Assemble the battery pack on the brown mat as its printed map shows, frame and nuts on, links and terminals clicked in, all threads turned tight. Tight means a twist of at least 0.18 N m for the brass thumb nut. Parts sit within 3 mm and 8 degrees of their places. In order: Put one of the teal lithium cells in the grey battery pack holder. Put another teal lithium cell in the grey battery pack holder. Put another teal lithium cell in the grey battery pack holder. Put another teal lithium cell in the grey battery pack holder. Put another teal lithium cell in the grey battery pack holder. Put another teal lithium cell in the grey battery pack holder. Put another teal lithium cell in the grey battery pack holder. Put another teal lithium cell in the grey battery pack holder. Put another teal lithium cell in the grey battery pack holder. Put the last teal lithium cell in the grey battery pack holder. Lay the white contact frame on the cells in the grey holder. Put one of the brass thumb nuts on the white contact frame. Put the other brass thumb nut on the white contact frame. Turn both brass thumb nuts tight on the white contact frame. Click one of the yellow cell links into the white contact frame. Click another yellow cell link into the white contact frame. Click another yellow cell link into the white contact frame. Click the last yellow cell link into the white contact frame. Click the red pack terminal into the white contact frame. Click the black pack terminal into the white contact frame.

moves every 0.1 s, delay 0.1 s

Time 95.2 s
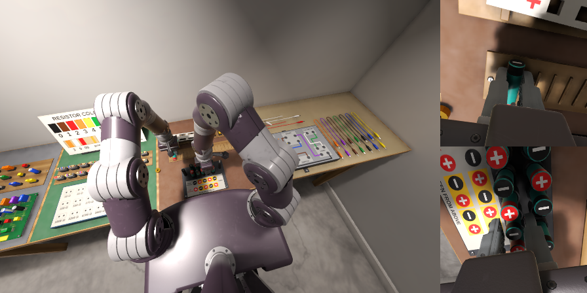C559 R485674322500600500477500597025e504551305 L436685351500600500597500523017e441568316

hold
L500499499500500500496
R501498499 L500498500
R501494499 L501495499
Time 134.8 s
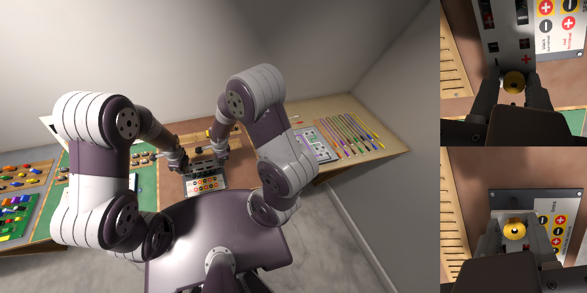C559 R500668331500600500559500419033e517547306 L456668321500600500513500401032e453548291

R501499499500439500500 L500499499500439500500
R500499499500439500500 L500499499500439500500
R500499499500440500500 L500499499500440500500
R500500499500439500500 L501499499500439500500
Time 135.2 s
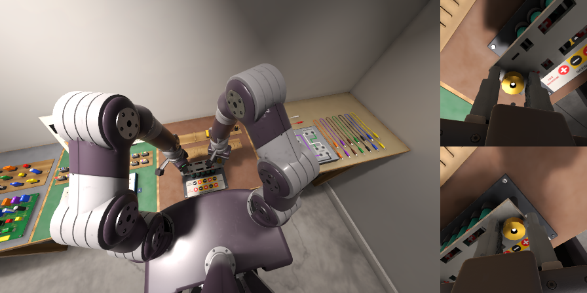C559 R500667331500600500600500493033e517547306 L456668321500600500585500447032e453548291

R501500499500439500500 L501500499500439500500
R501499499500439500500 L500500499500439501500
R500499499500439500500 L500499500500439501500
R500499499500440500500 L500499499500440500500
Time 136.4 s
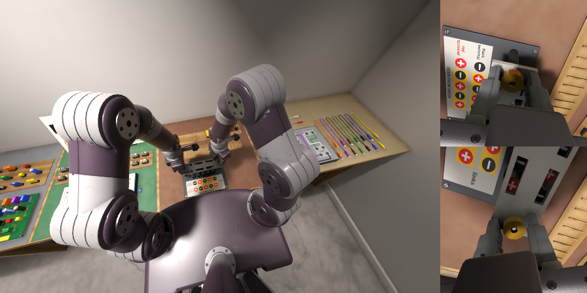C559 R500668331500600500417500556033e517547306 L456668321500600500453500588032e453548291

R500499499500457501500 L501499499500457500500
R500499499500473501500 L500499499500473500500
R501499499500488500500 L500499499500488500500
hold
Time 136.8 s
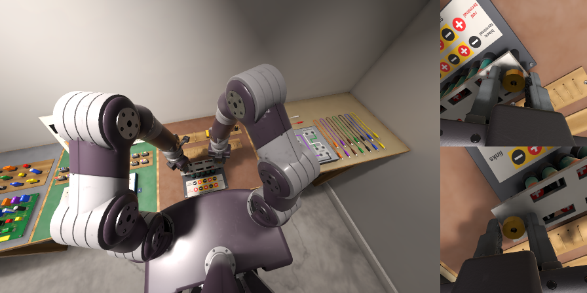C559 R500668331500600500400500506033e517547306 L456668321500600500415500552032e453548291

hold
R500500499500500500489 L500499499500500500489
hold
hold
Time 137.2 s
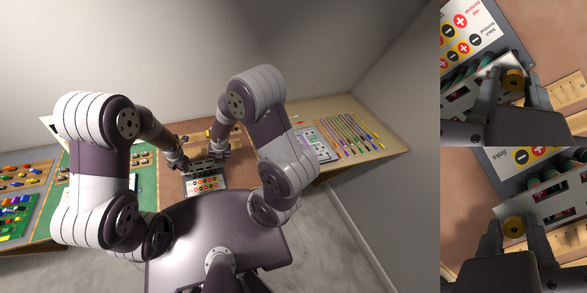C559 R500668331500600500400500504025e517547306 L456668321500600500414500551024e453548291

hold
R500500499500502500496 L500499499500502500496
R500500499500512500500 L500499499500511500500
R500500499500524500500 L500499499501523500500
R500500499500538500500 L500500499501538500500
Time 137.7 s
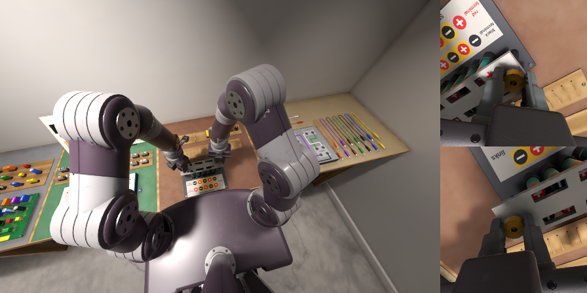C559 R500668331500600500401500516025e517547306 L456668321500600500420500560024e452548291

R500500499500549500500 L500500499500549500500
R500500499500554500500 L500500499500555500500
R500500499500556500500 L500500500500557500500
R500500499500556499500 L500500500500556500500
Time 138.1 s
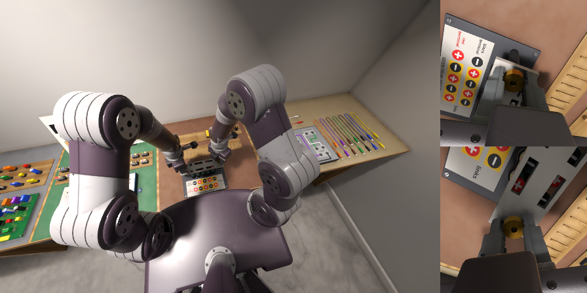C559 R500668331500600500434500575025e517547306 L456668321500600500478500598024e452548291

R500500499500556499500 L500500500500556500500
R499500499500557500500 L500500500500557500500
R499500500500556500500 L500500501500556500500
R499500500500556500500 L500500501500556500500
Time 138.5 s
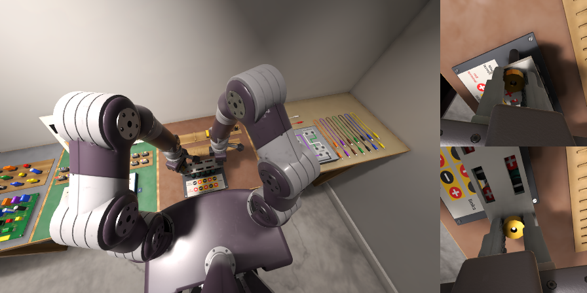C559 R500668331500600500509500600025e517548306 L456668321500600500555500584024e453548291

R499500500500557500500 L500500501500557499500
R499500500500557500500 L500500501500556499500
R499500500501556500500 L500500502500556500500
R500500501501556500500 L501500502500557500500
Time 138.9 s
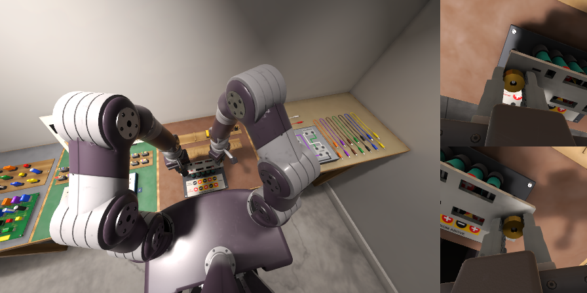C559 R500668331500600500578500563025e517548306 L456668320500600500598500519025e453548291

R500500501500557500500 L501500502500557500500
R500500501500557500500 L501500502501557500500
R500500501500556500500 L502500502501556499500
R500500501501556500500 L502500502500556499500
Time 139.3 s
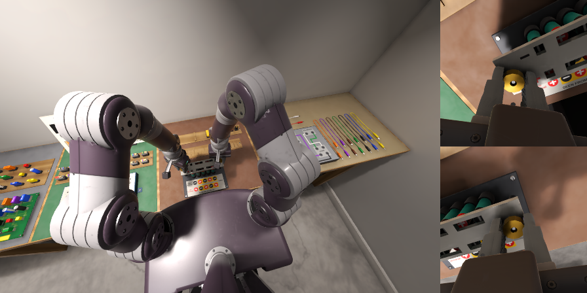C559 R500668331500600500599500487025e517548307 L456668321500600500581500442025e453548291

R500500501501556500500 L502500501500556499500
R501500501500556500500 L502500501500556500500
R501500501500556500500 L502499501501556500500
R501500501501557500500 L503499501500557499500
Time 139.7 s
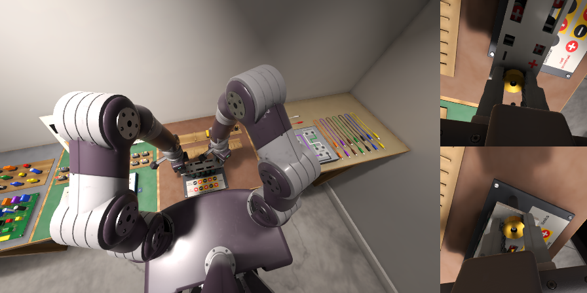C559 R500668331500600499559500419025e518548306 L456668321499600500514500401025e453548291

R501499500501556499500 L503499500500556499500
R501499500501556500500 L503499500500556499500
R501499500500555500500 L502499500500555499500
R501499500500545500500 L502499500500544499500
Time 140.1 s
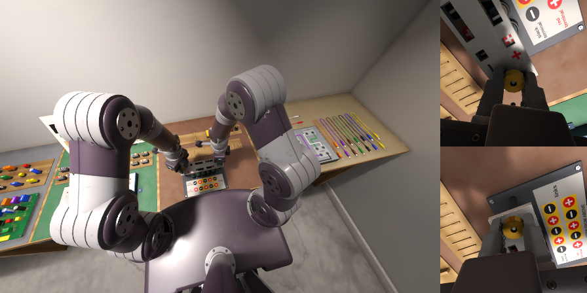C559 R500668331500600500483500401025e518548306 L456668321500600500439500421025e453548291

R501499500500533500500 L502499500501533500500
R501499500500518500500 L502499499501518500500
hold
L502499499500501499500
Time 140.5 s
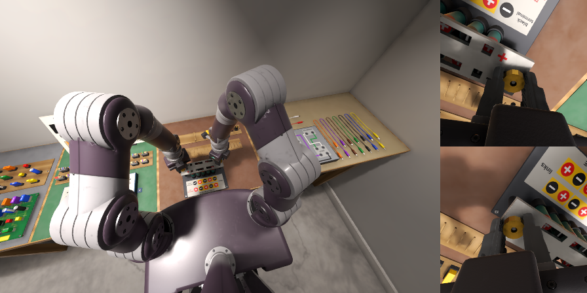C559 R500668331500600500446499416025e518548306 L456668321499600500413500451025e453548291

hold
hold
R501499499501500500510 L502499499500500500510
R501499499501500500508 L502499499500499500508
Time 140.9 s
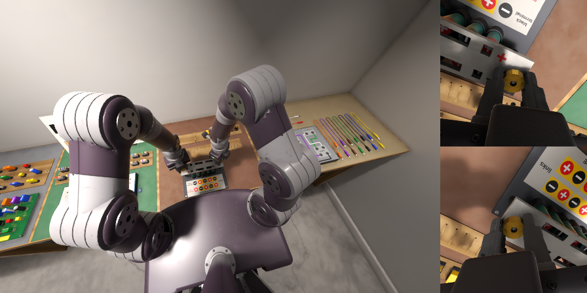C559 R500668331500600500445500416026e518548306 L456668321500600500412500452024e453548291

R501500499500499500500
hold
R500499499500498500500 L500500499500498500500
R501499499500488500500 L500500499500488500500
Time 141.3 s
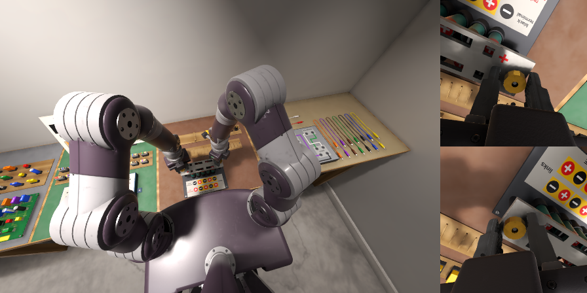C559 R500668331500600500446500416033e517548306 L456668321500600500413500451032e453548291

R501499499500475500500 L500499499500475500500
R500500499500459500500 L500499499500459500500
R500499499500447500500 L500499499500447500500
R500499499500441500500 L500500499500441500500
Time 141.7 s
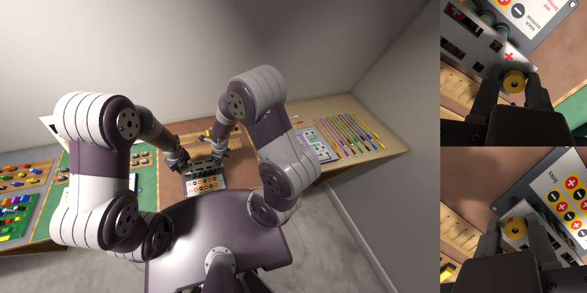C559 R500668331500600500487500401033e517548306 L456668321500600500442500419033e453548291

R500499499500439500500 L500499499500440500500
R500499499500439500500 L501499499500440501500
R501499499500440501500 L501499499500439501500
R501500499499440501500 L501500499500439500500
